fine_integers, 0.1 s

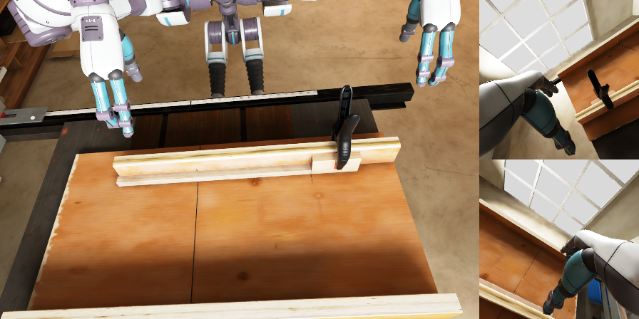R 829 -146 375, 0 0 -100, 100 0 0, 110, tips 21 -14 152, 27 130 153, 6 104 151. L 705 437 318, 0 0 -100, -100 0 0, 119, tips 22 14 152, 30 -130 154, 6 -130 154. Camera 1292 92 814, -57 -6 -82, 2 100 -9
82897,-14641,37509,-22223,-22200,-1,11002,2129,-1357,15191,2694,12955,15339,598,10415,15128,70464,43712,31818,22204,-22209,-2,11900,2150,1367,15190,2991,-12964,15358,581,-13014,15448

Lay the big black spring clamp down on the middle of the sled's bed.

82902,-14638,37512,-22216,-22209,-7,8393,2125,-1353,15192,2187,12954,15255,798,5415,9928,70460,43717,31816,22213,-22199,-3,11900,2150,1367,15190,2991,-12964,15358,581,-13014,15448
